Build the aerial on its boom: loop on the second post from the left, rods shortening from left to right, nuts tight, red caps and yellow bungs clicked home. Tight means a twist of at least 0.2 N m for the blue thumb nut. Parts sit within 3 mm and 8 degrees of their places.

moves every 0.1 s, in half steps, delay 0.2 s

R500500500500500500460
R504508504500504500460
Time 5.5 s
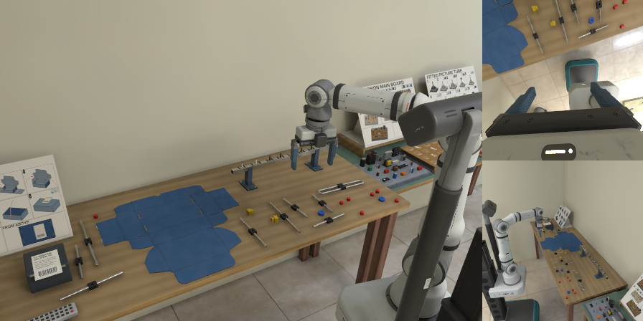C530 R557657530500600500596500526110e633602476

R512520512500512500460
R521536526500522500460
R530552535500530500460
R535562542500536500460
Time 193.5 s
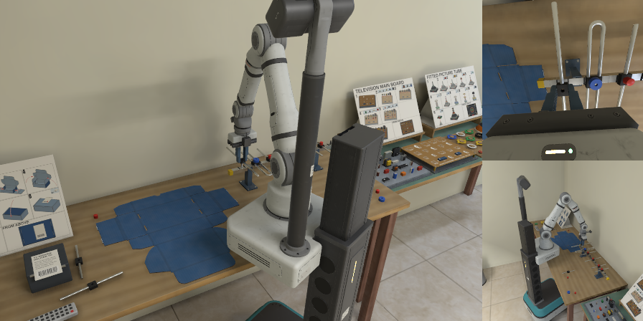C530 R505713633500600500587500549021e523576586

R500514500
R500518500
R500520500
R501520498
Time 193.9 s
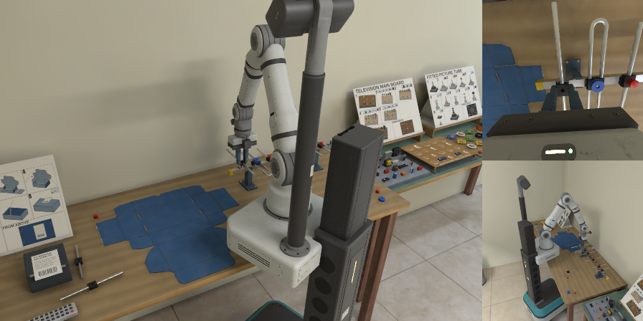C530 R505716633500600500587500549021e522578588

R500516500
hold
R500504500
R500502500
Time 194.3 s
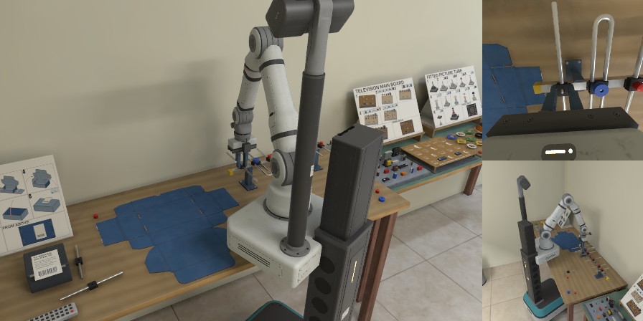C530 R505720633500600500587500549021e521580591

hold
R500502500500500500513
hold
hold
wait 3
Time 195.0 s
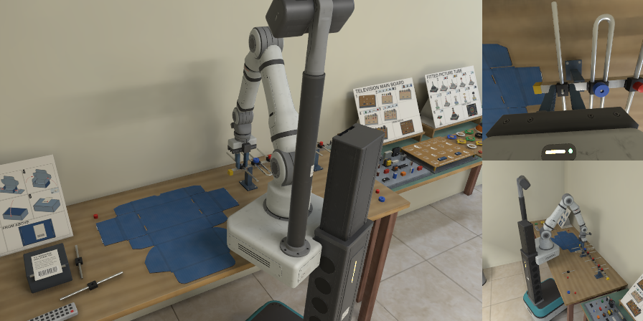C530 R505720633500600500587500549031e521580591

hold
hold
R499478497
R494454493500498500506
R480438473500492500500
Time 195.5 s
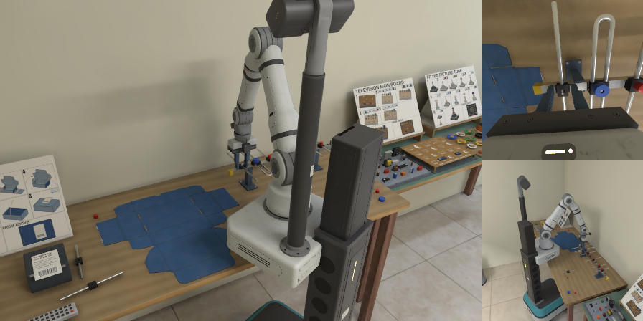C530 R505720633500600500587500549034e521580591

R461440451500484500500
R443460429500476500500
R432484415500472500500
R428500409500470500500
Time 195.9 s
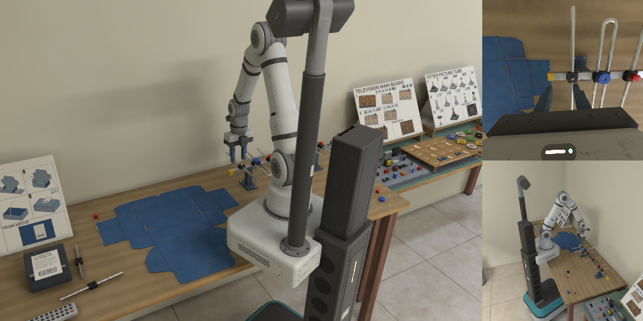C530 R499708626500600500583500555040e522574581

R427506411499470502500
R427508411499470502500
R427510411499470502500
R428514409498470499500
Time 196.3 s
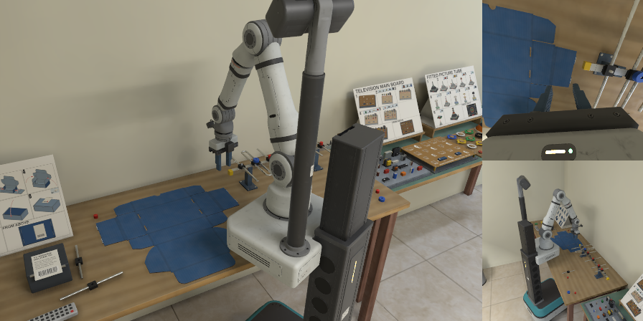C530 R484708608500600501570499571040e516571570

R428514409498470499500
R427514411499470502500
R426514412499470502500
R427516411497470501500
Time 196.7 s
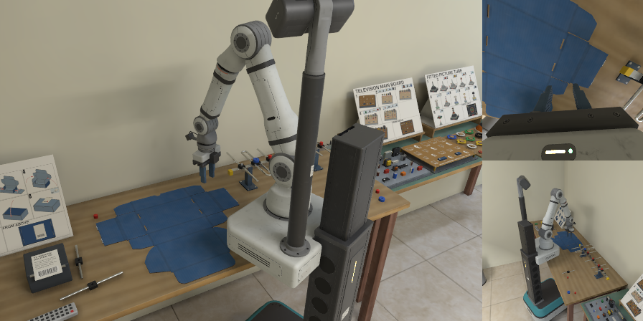C530 R469711590501600501553499584040e508571563

R425516410497470501500
R425514410499470502500
R427514411499470502500
R427514411499470502500
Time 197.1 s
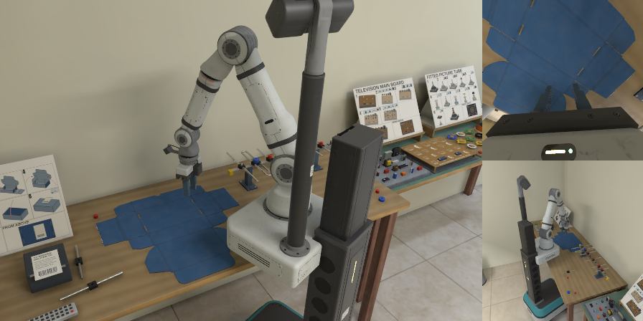C530 R454714571500600501535499594040e498574555

R425516410498470499500
R424516409498470499500
R425516410497470501500
R424514411499470502500
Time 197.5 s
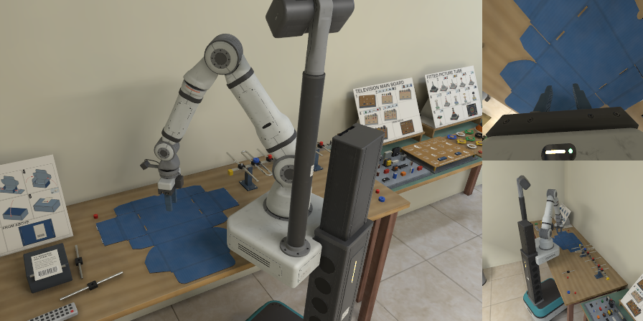C530 R439716553501600501514499599040e489578546

R425514410499468502500
R425516410499470502500
R427516411497470501500
R426514412500470500500
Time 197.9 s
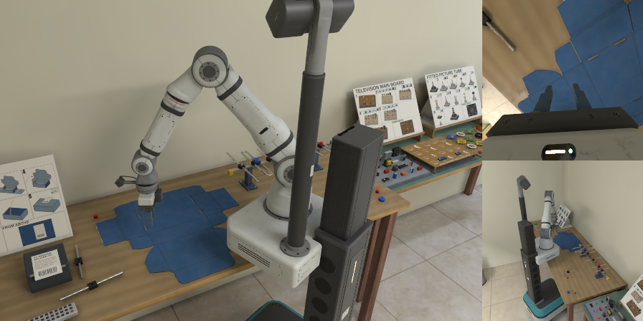C530 R424719534500600501492499600040e479584537

R425514410500470500500
R425514410499470502500
R427514411497470501500
R427514411497470501500
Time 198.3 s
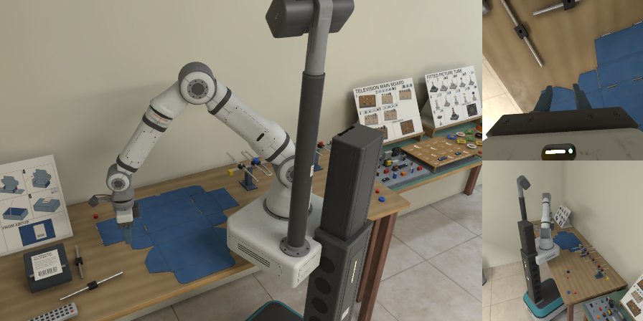C530 R409722516500600501471499596040e471592526

R427516411500470500500
R432524415500472500500
R439534423499474502500
R457544446499482502500
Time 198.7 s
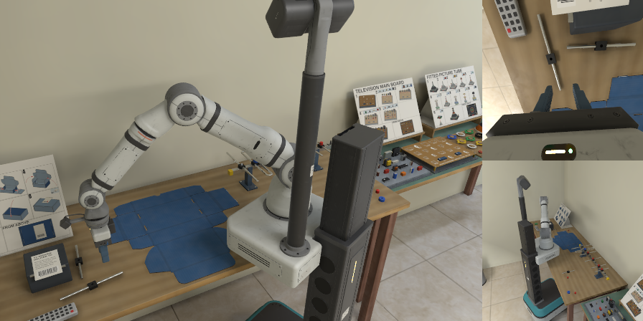C530 R394725498501600501452500587040e463604517

R475548473499490502500
R491538491
R498524499
R500512500
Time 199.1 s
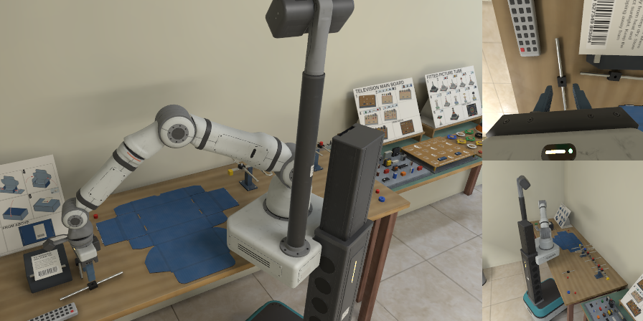C530 R386734488500600501442500581040e457617510

hold
hold
hold
R504516502500498500500
R505534503500496500500
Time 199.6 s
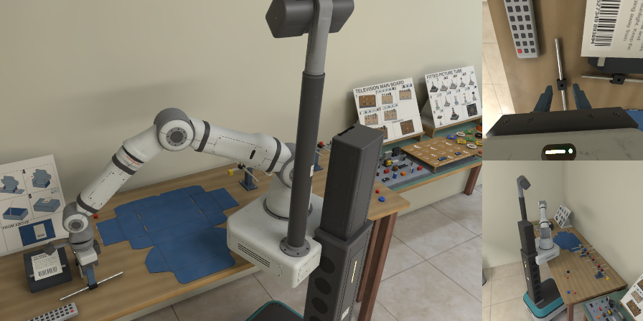C530 R386736488500600500442500582040e456620510

R505542503500496500500
R504536502
R502520501
hold
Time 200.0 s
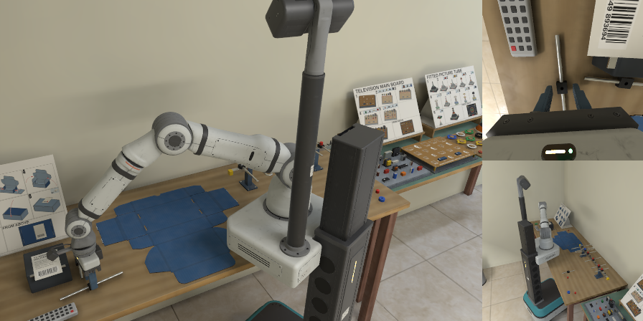C530 R387743488500600500440500580040e454622509

hold
R501500498500500500470
hold
R500500500
hold
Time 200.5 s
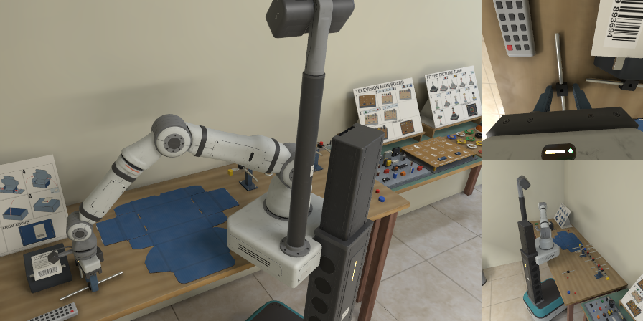C530 R387745488500600500440500580040e454624509

hold
hold
hold
hold
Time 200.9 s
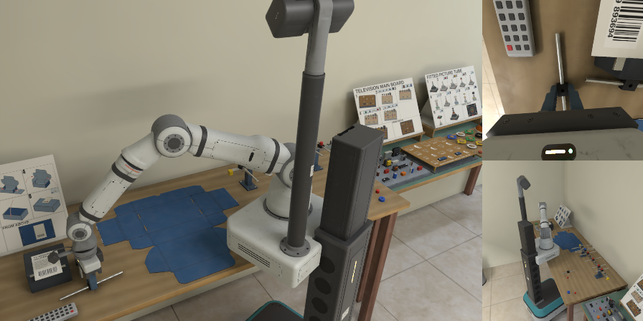C530 R387745488500600500440500580021e454624509

R500476500
R500450500
R500416500
R503396499
R500380500
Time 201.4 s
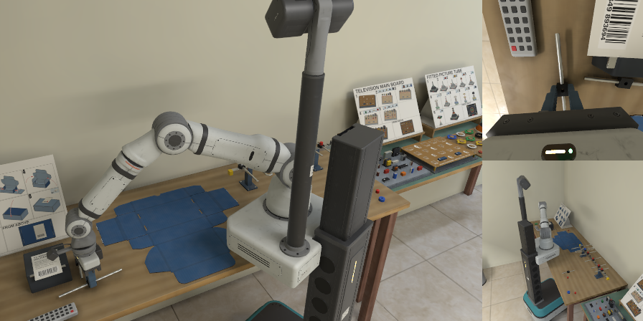C530 R387740488500600500440500580021e455621509

R507380508501502498500
R529398531501508498500
R552424558500516500500
R574458579500522500500
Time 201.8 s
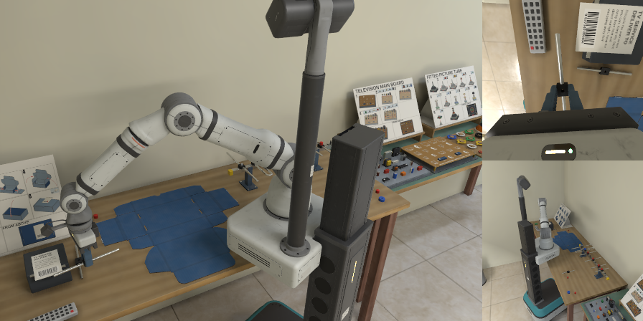C530 R388717489500600500441500580021e462607512

R583482587501526498500
R587498592501526498500
R586498594501528498500
R586498594500528500500
